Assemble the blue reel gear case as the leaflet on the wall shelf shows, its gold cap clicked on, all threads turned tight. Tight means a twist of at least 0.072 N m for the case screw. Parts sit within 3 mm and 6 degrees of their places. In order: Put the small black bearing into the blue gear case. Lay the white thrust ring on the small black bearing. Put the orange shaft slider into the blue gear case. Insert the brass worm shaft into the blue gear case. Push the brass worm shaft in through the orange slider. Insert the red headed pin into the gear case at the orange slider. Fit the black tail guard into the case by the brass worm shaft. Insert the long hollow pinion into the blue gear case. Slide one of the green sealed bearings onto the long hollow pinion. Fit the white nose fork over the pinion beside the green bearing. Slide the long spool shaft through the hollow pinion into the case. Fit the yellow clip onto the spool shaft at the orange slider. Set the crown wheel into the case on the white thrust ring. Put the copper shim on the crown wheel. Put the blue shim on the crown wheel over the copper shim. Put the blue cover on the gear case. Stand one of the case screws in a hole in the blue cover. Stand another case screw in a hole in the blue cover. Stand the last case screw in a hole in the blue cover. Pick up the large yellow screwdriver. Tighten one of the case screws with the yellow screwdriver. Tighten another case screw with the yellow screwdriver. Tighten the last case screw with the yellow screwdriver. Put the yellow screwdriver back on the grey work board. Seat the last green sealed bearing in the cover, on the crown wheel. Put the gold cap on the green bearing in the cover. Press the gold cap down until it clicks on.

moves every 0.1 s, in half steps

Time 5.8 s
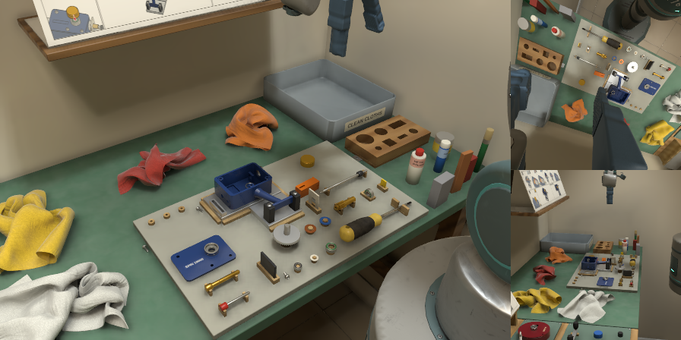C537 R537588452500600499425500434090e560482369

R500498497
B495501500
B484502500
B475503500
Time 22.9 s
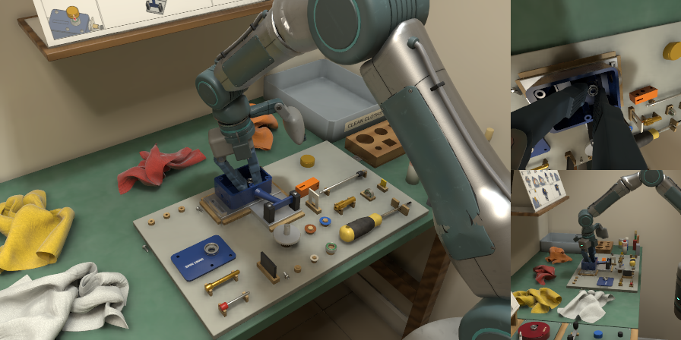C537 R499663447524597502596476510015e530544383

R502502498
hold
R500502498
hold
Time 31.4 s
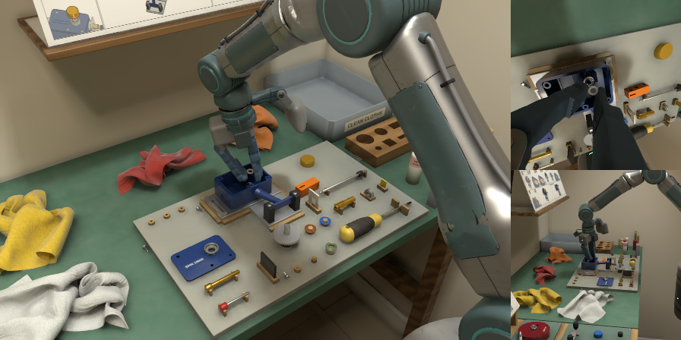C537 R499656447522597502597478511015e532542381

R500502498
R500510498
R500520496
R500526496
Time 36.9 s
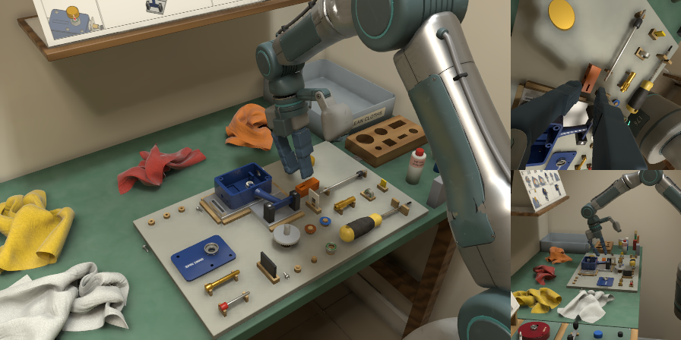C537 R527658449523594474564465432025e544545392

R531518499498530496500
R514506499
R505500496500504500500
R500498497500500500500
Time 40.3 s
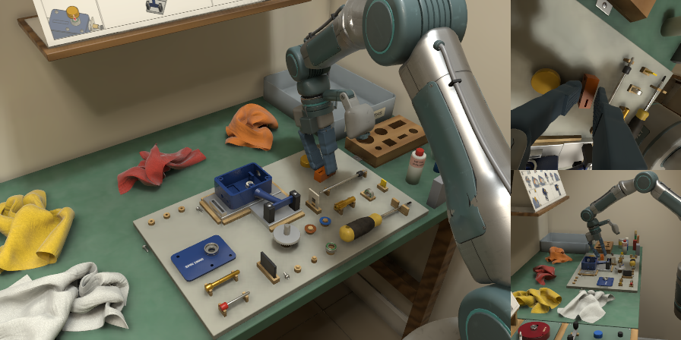C537 R542665463524593473563464431025e551555403

hold
hold
R500496497500500500492
hold
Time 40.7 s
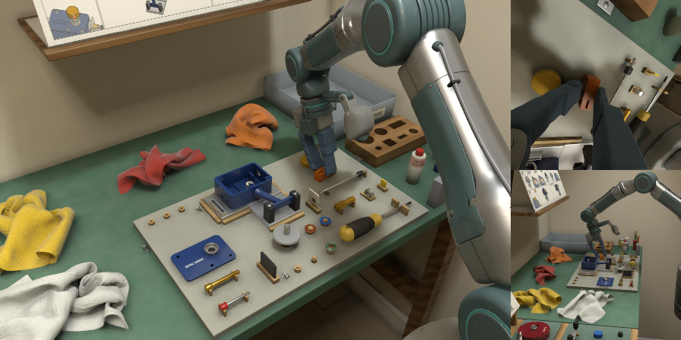C537 R542666463524593473563464431025e551556403

hold
hold
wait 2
R500494497
R498488496500502500500
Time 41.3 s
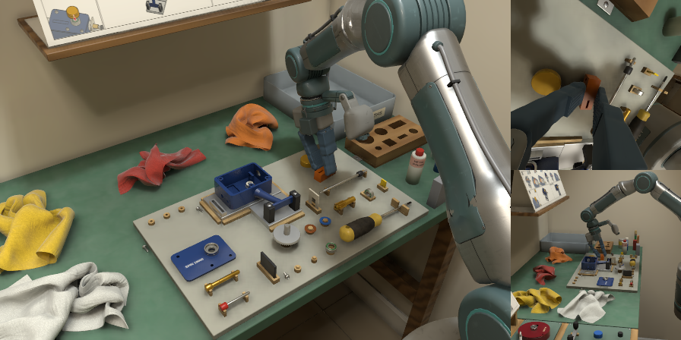C537 R541666463524593473562464431019e551556403

R488476493500510500500
R475468487500522500500
R451462475500542500500
R431460466500560500500
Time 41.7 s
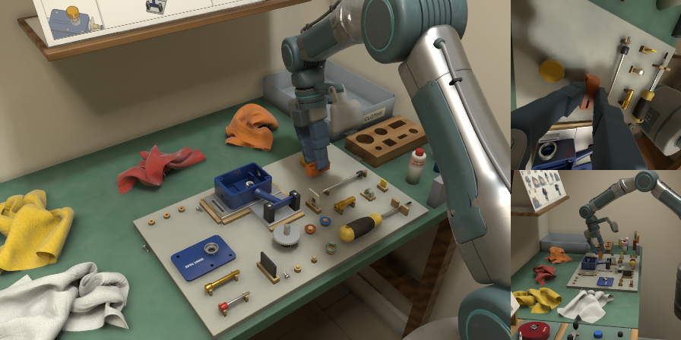C537 R534659460517593468545464419019e550554401

R418458462497572501500
R415458461497576501500
R413460461498576501500
R413460460498576502500
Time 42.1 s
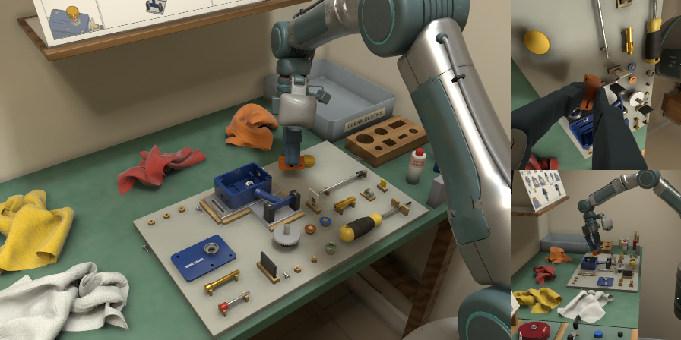C537 R516651453499593463497463407019e548549397

R412470462498576502500
R412478464498576502500
R413488465499576502500
R414494464499576503500
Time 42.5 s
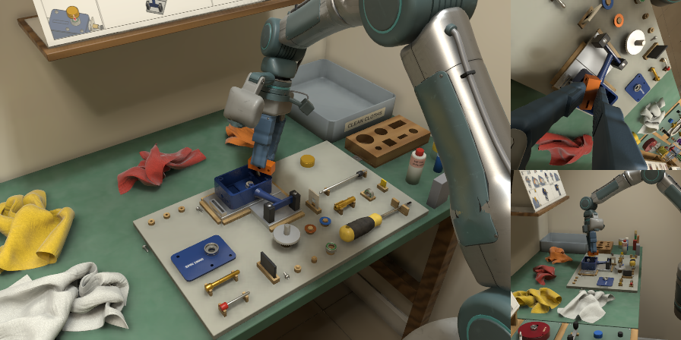C537 R500648446482593467454463419019e546543390

R421500467499570503500
R433504472500560503500
R456508483499540501500
R477508490499522502500
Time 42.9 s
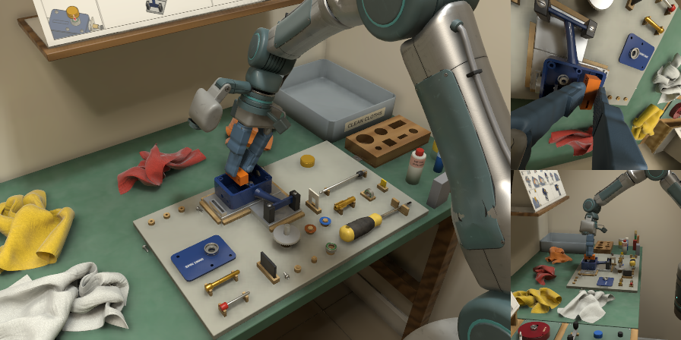C537 R486649441469592477424462447019e544538384

R493506496
R499500497502502501500
hold
hold
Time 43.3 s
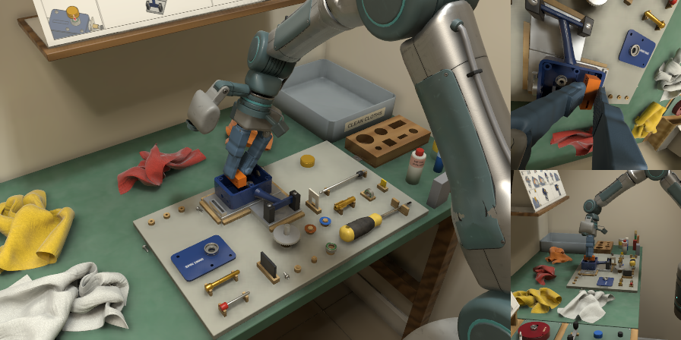C537 R486650441468592478423462448019e543538384

hold
R501502498
R501508498
R501516498
R501522498503500499500
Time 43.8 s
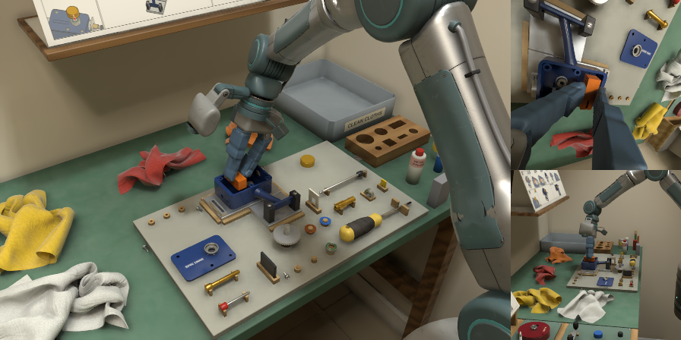C537 R486652441468592478424462448019e543539385

R501526498
R500526496503500499500
R501520498
R501510498
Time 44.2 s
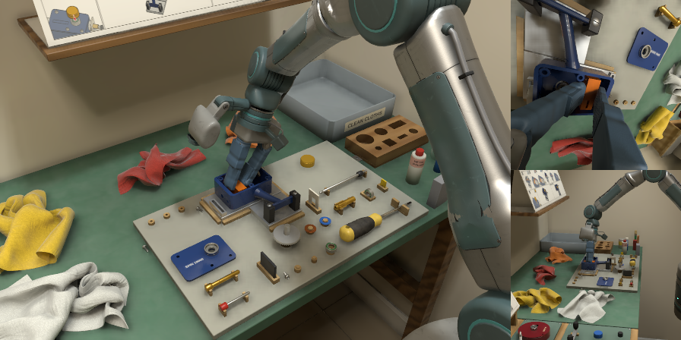C537 R486657441469593479423463448019e542541386

R501502498
hold
hold
hold
R499498497501500498500
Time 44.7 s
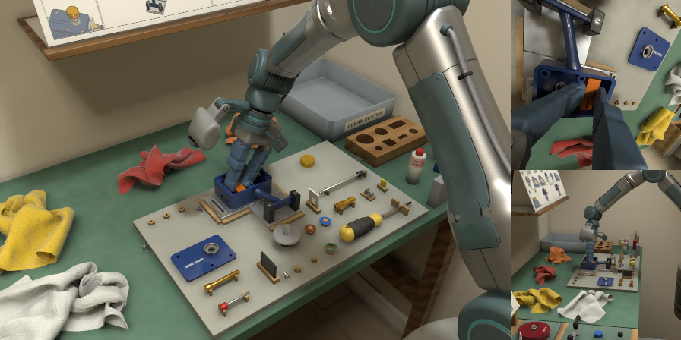C537 R486658441469593480423463448019e542541386

hold
R499500497
R501500498
hold
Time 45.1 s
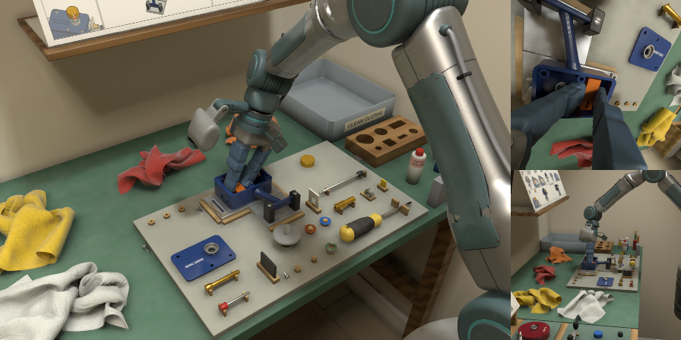C537 R486659441470593480423464447019e542541386

R501500498
R499502497
R499502497
R501498498
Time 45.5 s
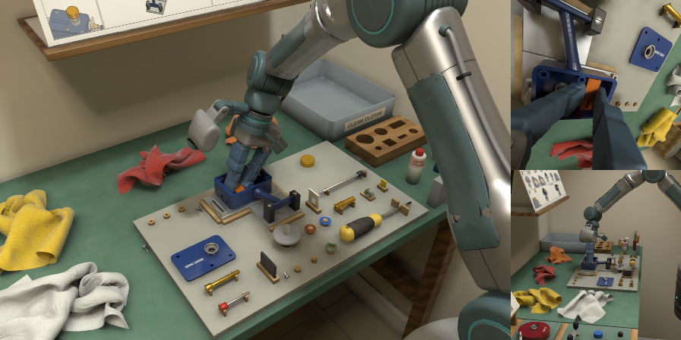C537 R486660441470593480423464448019e541541387

R501496498
hold
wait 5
R499500497
hold
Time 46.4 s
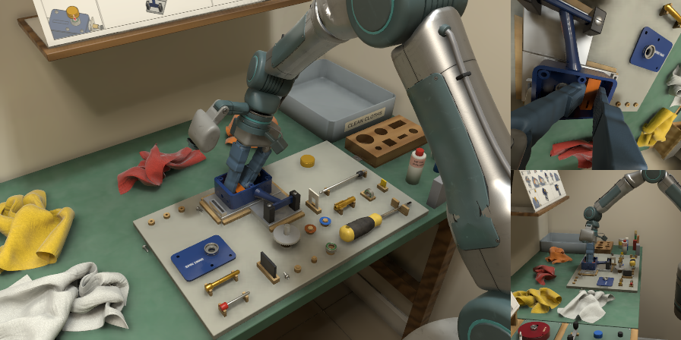C537 R486660441470593480423464448019e541541387

R499500497
R501500498
R501502498
R501502498
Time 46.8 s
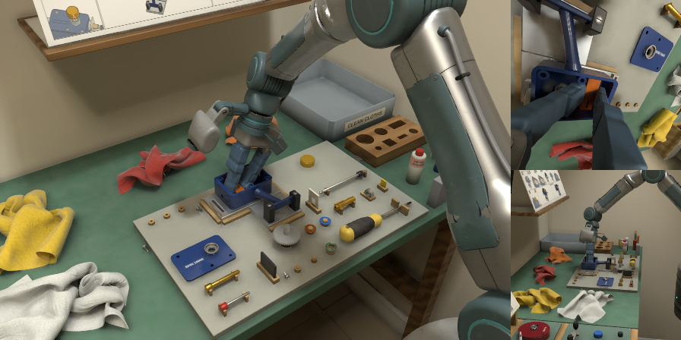C537 R486660441470593480423464448019e541542387

hold
R501498498
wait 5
R499498497500500500504
hold
hold
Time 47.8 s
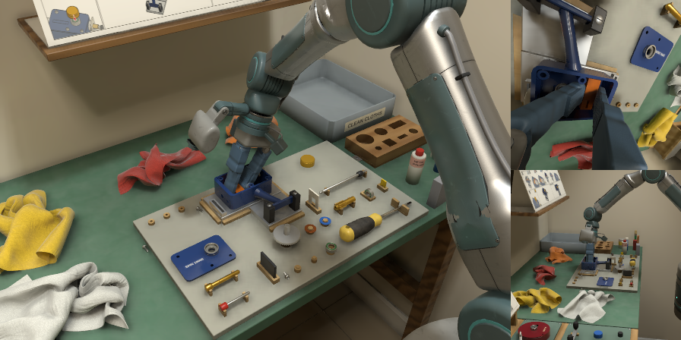C537 R486660441469593480423463448020e541542387

hold
hold
R502496497
hold
R501490498
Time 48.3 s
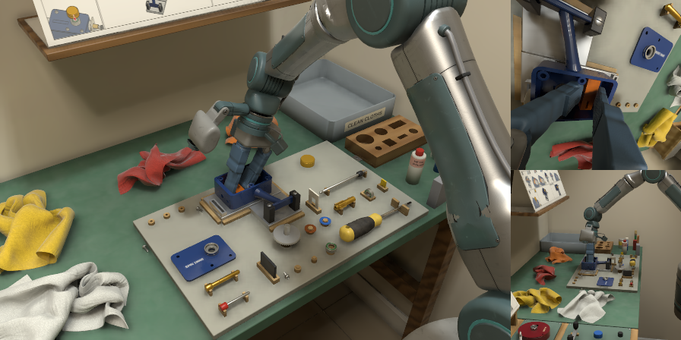C537 R486660440470593480423463448023e541541387

R499482497
R499472497
R499466497
R501468498
